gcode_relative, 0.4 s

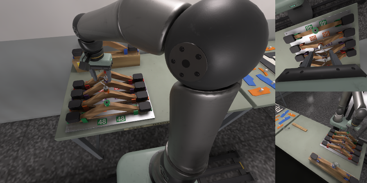R 415 231 228, 1 1 -100, 21 98 1, 54. Base. Camera 7 138 627, 61 -10 -79, -16 -99 0

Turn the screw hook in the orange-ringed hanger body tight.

G91 G1 X-0.2 Y0.2 Z-0.1 A0.0 B-0.3 C26.4 S0.0
